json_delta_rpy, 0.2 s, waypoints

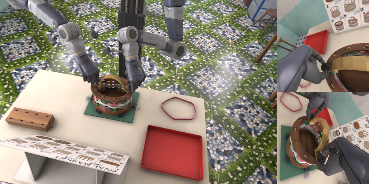R 414 -88 153, 0 -1 -100, 63 78 0, 9, tips 16 30 124, 15 64 125, 6 44 65, -10 40 58, -21 40 52. L 417 96 153, 0 0 -100, -86 -51 0, 9, tips 15 -30 124, 15 -64 125, 6 -44 64, -10 -41 57, -22 -41 52. Base. Camera 977 170 813, -63 -5 -77, -16 98 7

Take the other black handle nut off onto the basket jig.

{"right": {"position": {"x": 2.2, "y": -0.1, "z": 2.7}, "rotation": {"roll": 0.4, "pitch": 0.1, "yaw": 5.6}, "grip": 0.00, "thumb": {"thumb_x": 0.1, "thumb_y": 12.5, "thumb_z": -3.7}, "index": {"index_x": 2.2, "index_y": -14.0, "index_z": -4.1}, "middle": {"middle_x": 0.0, "middle_y": 0.5, "middle_z": -1.7}, "ring": {"ring_x": 0.0, "ring_y": 0.5, "ring_z": -0.5}, "little": {"little_x": 0.1, "little_y": 0.8, "little_z": -0.9}}, "left": {"position": {"x": 1.3, "y": -0.3, "z": 2.9}, "rotation": {"roll": 0.0, "pitch": 0.2, "yaw": 5.4}, "grip": 0.00, "thumb": {"thumb_x": 2.1, "thumb_y": -12.8, "thumb_z": -3.8}, "index": {"index_x": 2.1, "index_y": 12.1, "index_z": -3.7}, "middle": {"middle_x": 0.0, "middle_y": -1.0, "middle_z": -1.6}, "ring": {"ring_x": -0.1, "ring_y": -0.5, "ring_z": -0.5}, "little": {"little_x": 0.4, "little_y": 0.0, "little_z": 0.0}}}
